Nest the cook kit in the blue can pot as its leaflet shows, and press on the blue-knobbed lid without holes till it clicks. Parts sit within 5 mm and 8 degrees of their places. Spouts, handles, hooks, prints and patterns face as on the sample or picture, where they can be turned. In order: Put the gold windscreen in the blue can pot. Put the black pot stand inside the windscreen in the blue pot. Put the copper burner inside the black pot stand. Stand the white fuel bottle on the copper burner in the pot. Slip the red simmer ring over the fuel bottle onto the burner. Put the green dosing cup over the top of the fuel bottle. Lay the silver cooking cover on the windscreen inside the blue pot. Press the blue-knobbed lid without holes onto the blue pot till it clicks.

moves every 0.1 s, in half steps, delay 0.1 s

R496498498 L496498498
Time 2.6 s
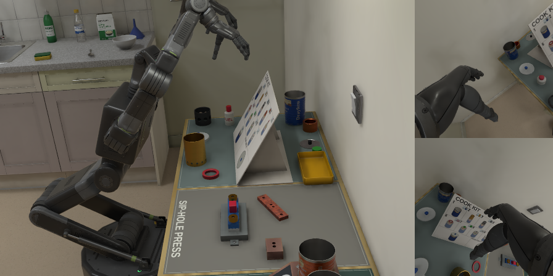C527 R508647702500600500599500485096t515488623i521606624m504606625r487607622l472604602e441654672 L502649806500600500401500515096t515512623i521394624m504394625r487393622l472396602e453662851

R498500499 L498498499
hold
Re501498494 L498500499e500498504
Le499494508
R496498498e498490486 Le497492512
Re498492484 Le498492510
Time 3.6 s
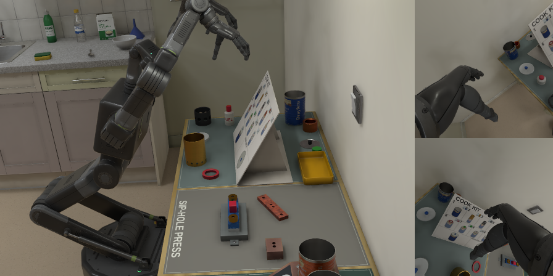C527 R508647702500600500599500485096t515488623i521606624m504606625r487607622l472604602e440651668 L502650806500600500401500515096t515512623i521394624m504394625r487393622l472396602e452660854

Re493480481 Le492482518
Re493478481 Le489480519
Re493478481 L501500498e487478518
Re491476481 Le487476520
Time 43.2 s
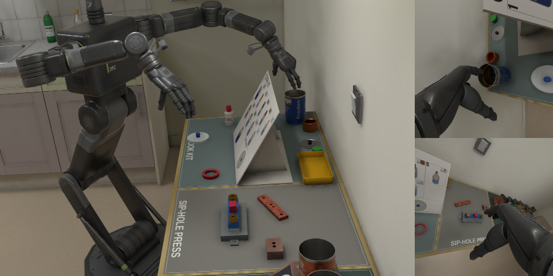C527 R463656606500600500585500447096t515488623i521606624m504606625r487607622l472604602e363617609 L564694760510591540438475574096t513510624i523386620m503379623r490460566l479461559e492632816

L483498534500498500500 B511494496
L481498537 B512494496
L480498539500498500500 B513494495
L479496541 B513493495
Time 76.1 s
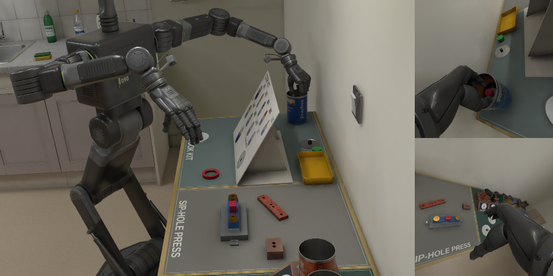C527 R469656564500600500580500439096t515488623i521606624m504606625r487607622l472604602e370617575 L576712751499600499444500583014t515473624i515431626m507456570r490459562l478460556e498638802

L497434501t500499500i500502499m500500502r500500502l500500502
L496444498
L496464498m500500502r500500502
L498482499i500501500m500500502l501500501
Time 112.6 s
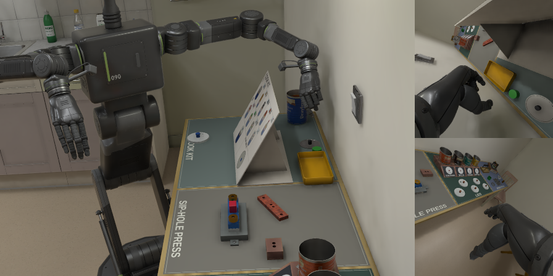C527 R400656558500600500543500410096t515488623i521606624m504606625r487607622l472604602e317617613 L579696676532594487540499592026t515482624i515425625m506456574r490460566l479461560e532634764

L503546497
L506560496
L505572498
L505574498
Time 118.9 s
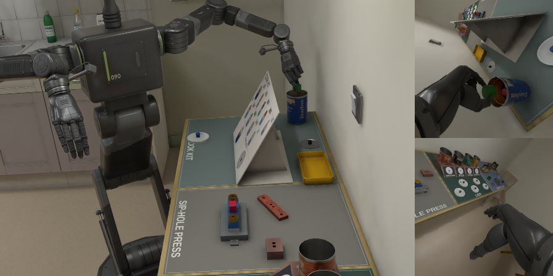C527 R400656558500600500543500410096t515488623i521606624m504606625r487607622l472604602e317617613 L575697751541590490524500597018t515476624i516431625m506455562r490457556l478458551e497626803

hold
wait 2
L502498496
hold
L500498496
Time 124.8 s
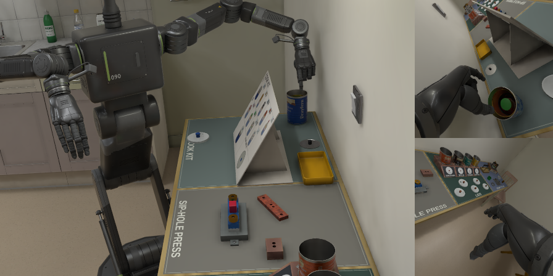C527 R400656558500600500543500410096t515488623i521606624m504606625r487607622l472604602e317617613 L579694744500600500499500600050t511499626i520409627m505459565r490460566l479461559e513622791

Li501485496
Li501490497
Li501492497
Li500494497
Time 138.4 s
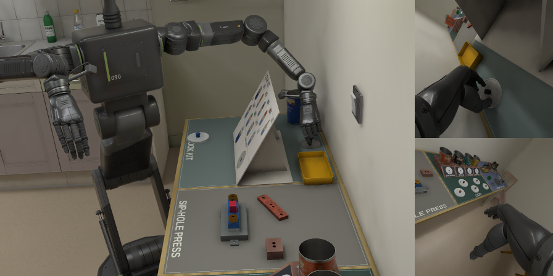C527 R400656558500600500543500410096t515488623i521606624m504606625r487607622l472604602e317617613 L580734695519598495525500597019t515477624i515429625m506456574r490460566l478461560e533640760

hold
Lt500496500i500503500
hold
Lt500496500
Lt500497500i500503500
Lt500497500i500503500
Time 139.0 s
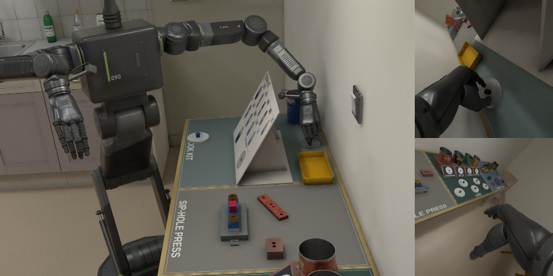C527 R400656558500600500543500410096t515488623i521606624m504606625r487607622l472604602e317617613 L580735695519598495525500597014t515473624i515432625m506457574r490460566l478461560e533640760

Lt500497500i500503500
Lt500497500i500503500
Lt500497500i500503500
Lt500497500i500503500
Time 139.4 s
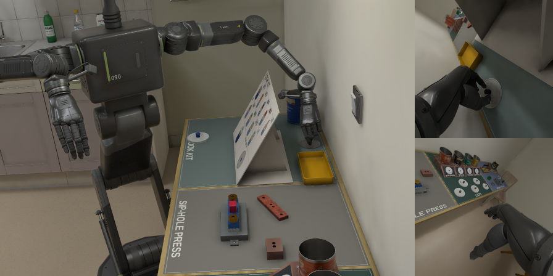C527 R400656558500600500543500410096t515488623i521606624m504606625r487607622l472604602e317617613 L580734695519598495525500597009t515470624i515435625m506457574r490460566l478461560e533640760

Lt500497500i500504500
Lt500497500
Lt500497500i500504500
Lt500497500i501504500
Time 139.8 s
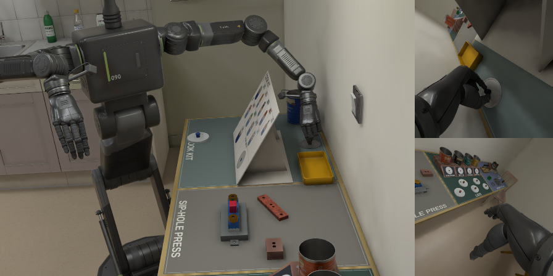C527 R400656558500600500543500410096t515488623i521606624m504606625r487607622l472604602e317617613 L580734695519598495525500597004t515466624i516439625m506456574r490460566l478461560e533640760

Lt500498499i500502499
Lt501494498i501506498m500500498r500500498l501500498
Lt501489496i502510496m500500497r500500497
Lt501489496i502511496m500500497l501499497
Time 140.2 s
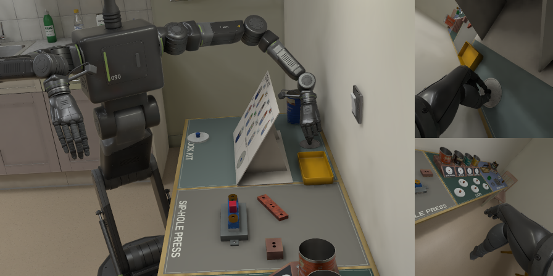C527 R400656558500600500543500410096t515488623i521606624m504606625r487607622l472604602e317617613 L580734695519598495525500597002t515465624i516440625m506456573r490460565l479461559e533640760

Lt501488496i502511496m500500497r500500497
Li501511496m500500497r500500497l501500497
Lm500500497r500500497l500500498
Li502512496m500500497r500500497l500500498
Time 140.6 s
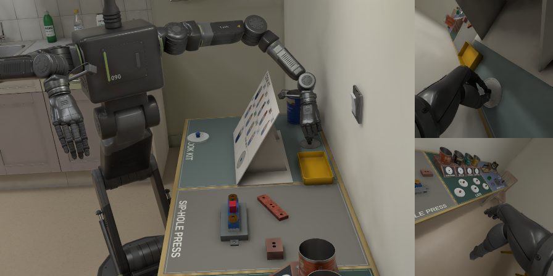C527 R400656558500600500543500410096t515488623i521606624m504606625r487607622l472604602e317617613 L580734695519598495525500597001t516464624i516441625m506456569r490460561l479460555e533640760

L498494499t501488496i502512496m500500497r500500497l500500498
L498484499m500500497l500499498
L497468501m500500497r500499498l500499498
L498450504
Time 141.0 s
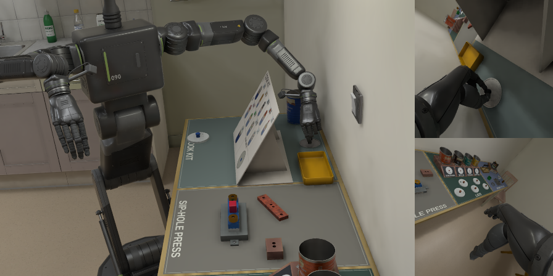C527 R400656558500600500543500410096t515488623i521606624m504606625r487607622l472604602e317617613 L580733695519598495525500597001t515464624i516441625m506456566r490460558l479460553e533639761

L499434508m500499498r500499498l500499498
L502422525500498500500
L505416548500494500500
L506416569500494500500m500500499r499498499
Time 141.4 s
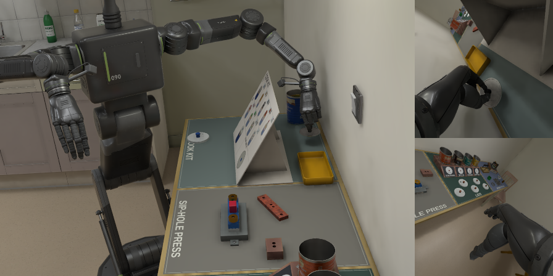C527 R400656558500600500543500410096t515488623i521606624m504606625r487607622l472604602e317617613 L580720698519598495524500597001t515464624i516441625m506455564r490459556l478459551e531635767

L506420579499494502500
L501426586499494502500
L496432588500492500500
L491440593502492501500
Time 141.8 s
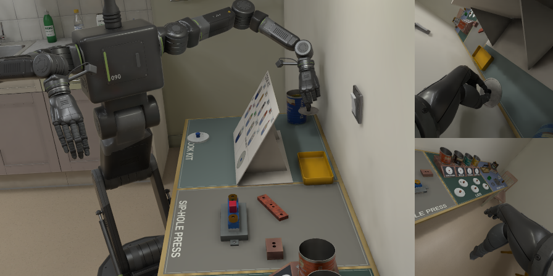C527 R400656558500600500543500410096t515488623i521606624m504606625r487607622l472604602e317617613 L581707712519598496520501598001t515464624i516441625m506455563r490457556l478458551e524627778

L485448596502492501500
L481456601500492500500e445480554
L479464600500494500500e442498555
L479474596499494502500e447508549
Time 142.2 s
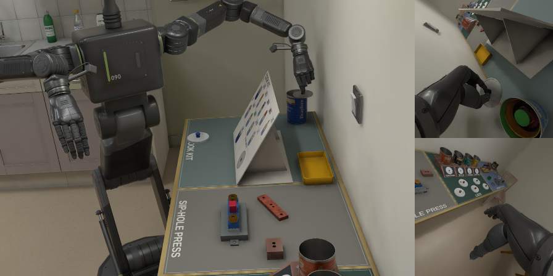C527 R400656558500600500543500410096t515488623i521606624m504606625r487607622l472604602e317617613 L579696734520598497514500599001t515464624i516441625m507455563r490457556l478458551e514620789

L481484586e458502536
L486498561502498501500e470498522
L491506535e483508514
L496508514
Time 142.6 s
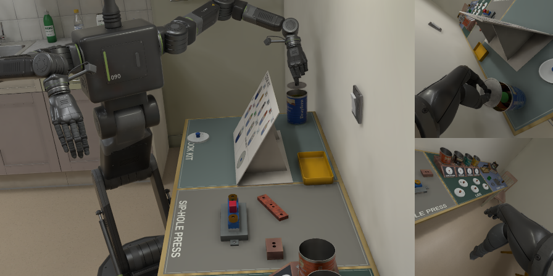C527 R400656558501600500543500410096t515488623i521606624m504606625r487607622l472604602e317617613 L575694749519598497512500599001t515464624i516441625m507455563r490457556l478458551e505621797

hold
hold
hold
hold
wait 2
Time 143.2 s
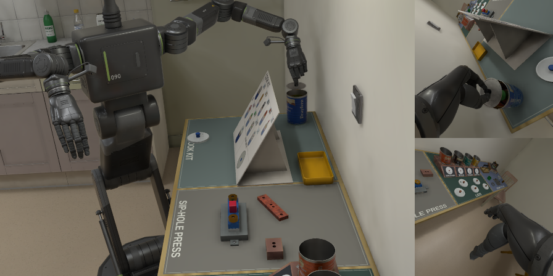C527 R400656558500600500543500410096t515488623i521606624m504606625r487607622l472604602e317617613 L575695751519598498512500599001t515464624i516441625m507455563r490457556l478458551e504622798

hold
L499496497
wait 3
L499506497
L499516497499498497500
L501522498
L500524500500500496500
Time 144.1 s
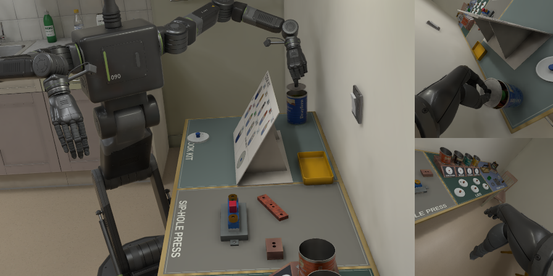C527 R400656558500600500543500410096t515488623i521606624m504606625r487607622l472604602e317617613 L576696751519598498512500599001t515464624i516441625m507455563r490457556l478458551e504623798

L499524497
L499524497
L499526497
L498530499
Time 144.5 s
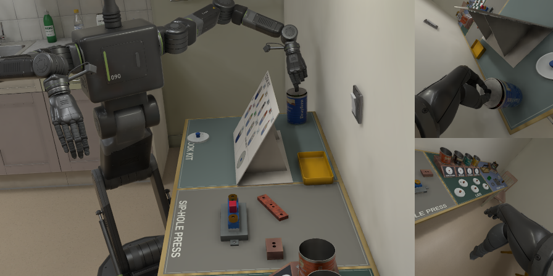C527 R400656558500600500543500410096t515488623i521606624m504606625r487607622l472604602e317617613 L576701751521598497512500599001t515464624i516441625m507455563r490457556l478458551e504625798

L498526499
L499520497
hold
L497502497e499510502
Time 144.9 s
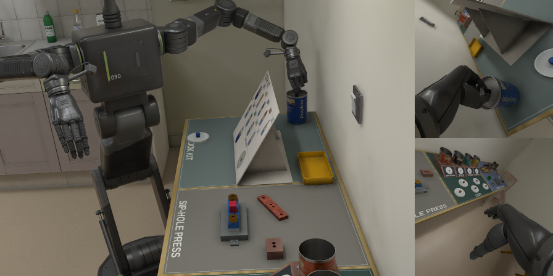C527 R400656558500600500543500410096t515488623i521606624m504606625r487607622l472604602e317617613 L576706751521598497512500599001t515464624i516441625m507455563r490457556l478458551e506628797

hold
hold
hold
Lt501494498i501506498
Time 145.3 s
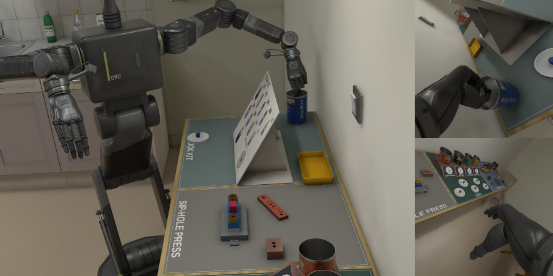C527 R400656558500600500543500410096t515488623i521606624m504606625r487607622l472604602e317617613 L576707751521598498512500599001t515464624i516441625m507455563r490457556l478458551e505629797

Lt501500500i500501500
Lt500501500i500499500
Lt500501500i500498500
Lt500502500i500498500
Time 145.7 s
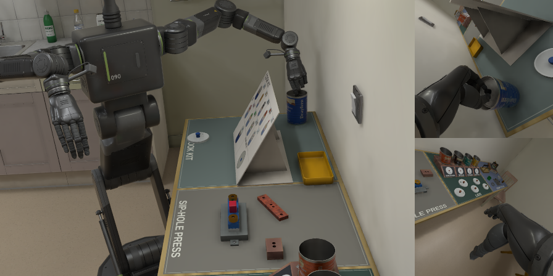C527 R400656558500600500543500410096t515488623i521606624m504606625r487607622l472604602e317617613 L576707751521598498512500599003t516466624i516440625m507455563r490457556l478458551e505629797

Lt500502500i500497500
Lt500503500
Lt500503500i500498500m500500502r500501502l500501501
Lt499503500i499498500m500501507r500502506l501502505
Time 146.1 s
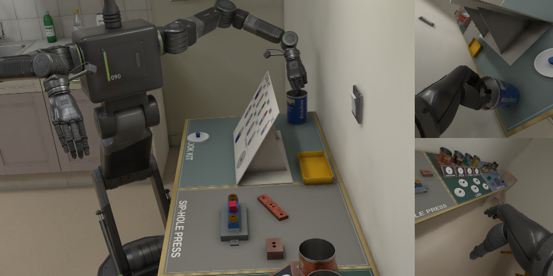C527 R400656558500600500543500410096t515488623i521606624m504606625r487607622l472604602e317617613 L576707751521598498512500599007t516468624i516437625m506455563r490457556l478458551e505629798

Lm500501505r500501505l500501504
Lm500501507r500501503l500500504
Lt500501500i500499500m500500505r500502504l501501504
Lm500500505l501501504
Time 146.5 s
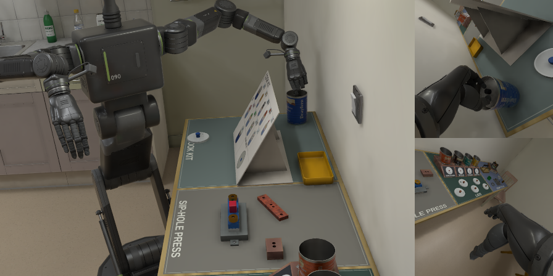C527 R400656558500600500543500410096t515488623i521606624m504606625r487607622l472604602e317617613 L576707751521598498512500599010t515471624i515435625m507457569r490459561l478460555e505629798

hold
Lr500500502
L498496499t500505500i500497500
L498484499i500495500r500499501
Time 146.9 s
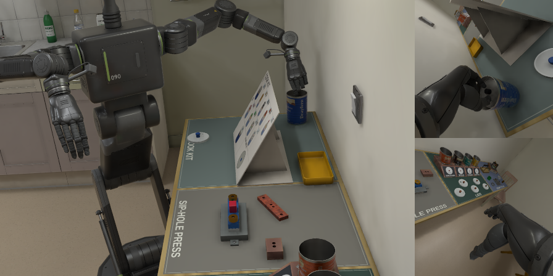C527 R400656558500600500543500410096t515488623i521606624m504606625r487607622l472604602e317617613 L576707751521598498512500599011t515472624i515434625m507457574r490461565l479461559e505629798

L496470498i500496500r500499501
L490454498502502501500
L477446496501506503500
L448450494502512505500
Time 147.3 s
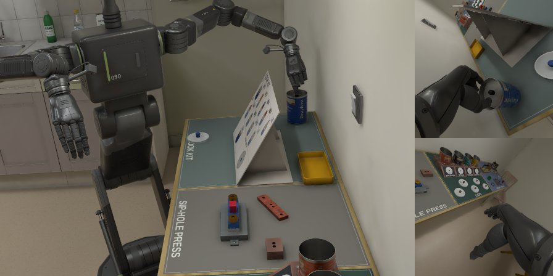C527 R400656558500600500543500410096t515488623i521606624m504606625r487607622l472604602e317617613 L575701751521598498512500599018t515476624i515429625m507457574r490460566l479461559e504627798

L417466494502518510500
L401494495503524512500
L400520499503526512500e469486515
L406548504505528513500
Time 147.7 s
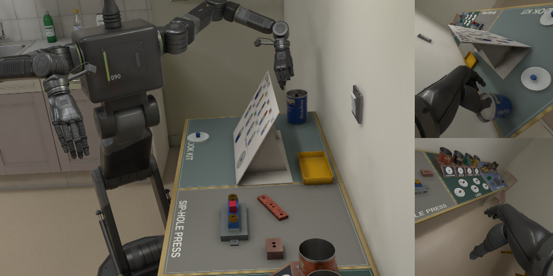C527 R400656558500600500543500410096t515488623i521606624m504606625r487607622l472604602e317617613 L561696750516599497523499597018t515476624i515429625m507457574r490460566l479461559e497622802

L418564507504528515500
L428576509504528515500
L434582510505526513500
L440578510504522511500
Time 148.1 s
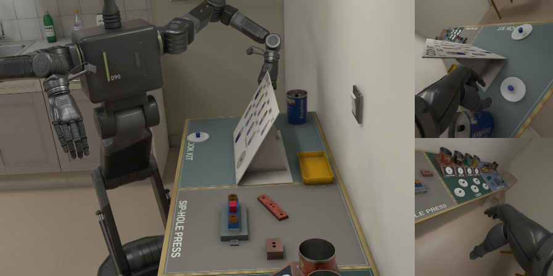C527 R400656558501600500543500410096t515488623i521606624m504606625r487607622l472604602e317617613 L542710752505600498543499590018t515476624i515429625m507457574r490460566l479461559e495623803

L448566509503518508500
L466550507
L483538503501504503500
L496520500
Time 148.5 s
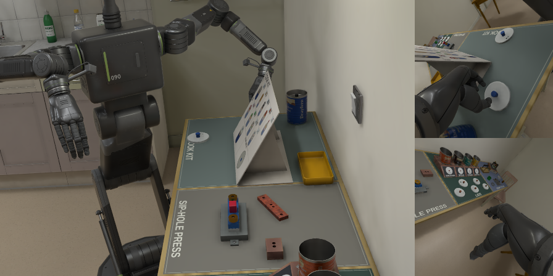C527 R400656558501600500543500410096t515488623i521606624m504606625r487607622l472604602e317617613 L533723754500600500552500585018t515476624i515429625m507457574r490460566l479461559e497627803

hold
hold
hold
L501510498
L501522498
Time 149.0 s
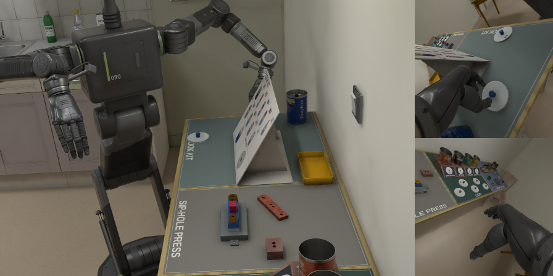C527 R400656558500600500543500410096t515488623i521606624m504606625r487607622l472604602e317617613 L533725754500600500552500585018t515476624i515429625m507457574r490460566l479461559e498628802

L502532496
L502532496
L501528498501502498500
L499522497
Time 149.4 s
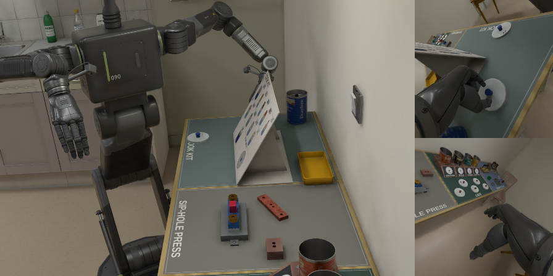C527 R400656558500600500543500410096t515488623i521606624m504606625r487607622l472604602e317617613 L534731754500600500552500585018t515476624i515429625m507457574r490460566l479461559e500632801

L498512499
hold
hold
hold
hold
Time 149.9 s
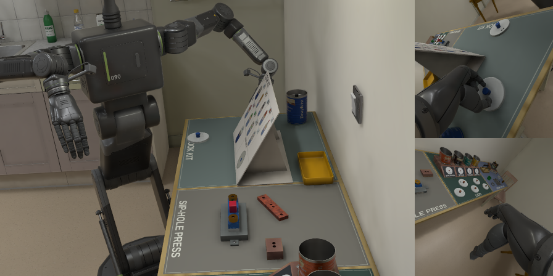C527 R400656558500600500543500410096t515488623i521606624m504606625r487607622l472604602e317617613 L534734754500600500553500585019t515477625i515429625m507457574r490460566l479461559e501633800

hold
Lt500501501
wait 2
Lt500494500i499504500
L501500498i500504500
Lt500494499i500504500
Lt500495500i500505500
Lt500495500
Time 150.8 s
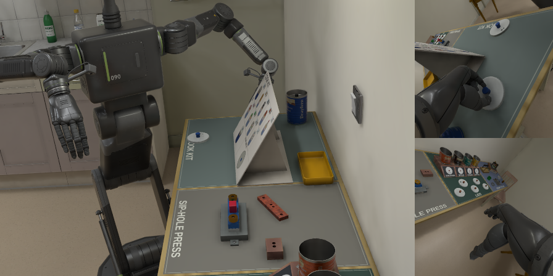C527 R400656558501600500543500410096t515488623i521606624m504606625r487607622l472604602e317617613 L534734754500600500553500585012t515472624i515433625m507457574r490460566l479461559e501633800

Li500505500
Lt500495500i500505500
Lt500495500i500505500
Lt500499500i500501500
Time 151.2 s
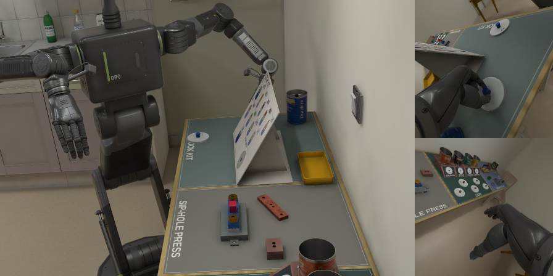C527 R400656558501600500543500410096t515488623i521606624m504606625r487607622l472604602e317617613 L534734754500600500553500585006t515468625i515438626m507457574r490460566l479461559e501633800

Lt501492497i501508497m500500499r500500499
Lt502484494i503515494m500500497r500500497l500500497
Lt502479492i503520492l501500497
Lm500500497r500500497
Lt502481493m500500497r500500497l501499498
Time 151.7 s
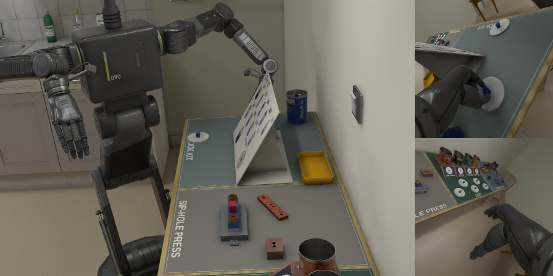C527 R400656558500600500543500410096t515488623i521606624m504606625r487607622l472604602e317617613 L534734754500600500553500585003t515466624i516439625m507456571r490460564l479461557e501633800

Li503518493m500500497l501499498
Lt502484495i503515495m500500497r500500497l500500498
Lt501490497i502510497m500500497r500500497l500500498
L499496497t501492498i501508498m500500497l500500498
L499484497m500500497r500499497l500499498e497486501
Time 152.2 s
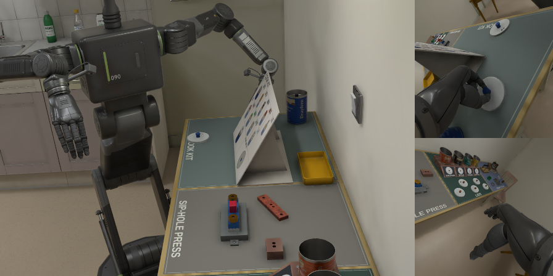C527 R400656558500600500543500410096t515488623i521606624m504606625r487607622l472604602e317617613 L534734754500600500553500585003t515466624i516439625m507456567r490460560l479460554e502633800

L499468497500498500500m500500497e491476505
L501446498500496500500m500499498l500499499
L503428497500492500500
L517412492502484501500r500499499l500499499
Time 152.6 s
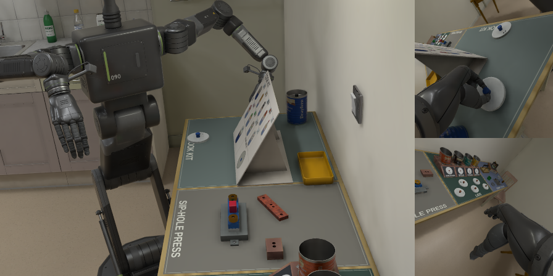C527 R400655558500600500543500410096t515488623i521606624m504606625r487607622l472604602e317616613 L534728754501600500552500585004t515467624i515439625m507456563r490459557l478459552e500630801

L533400486502474501500t501490497i502509497
L548396482500468500500t501488496i502511496r499498499
L557400480500464500500t501486496i502513496
L570408481499460502500t501485495i502515495
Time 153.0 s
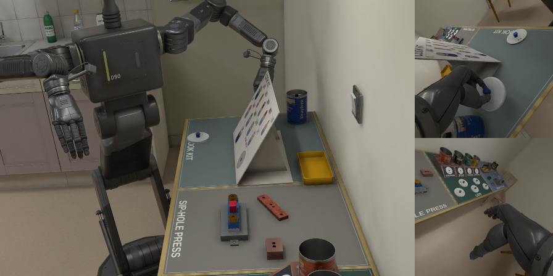C527 R400656558500600500543500410096t515488623i521606624m504606625r487607622l472604602e317617613 L539710752500600501538499592004t515466624i516439625m507455563r490458556l478458551e495622803

L578418487499460502500t502483494i503517494
L591432493500462500500t502481493i503519493e526482481
L601446499501464498500t502484494i503516494e537488475
L602464502501468498500t501487495i502514495m500500499
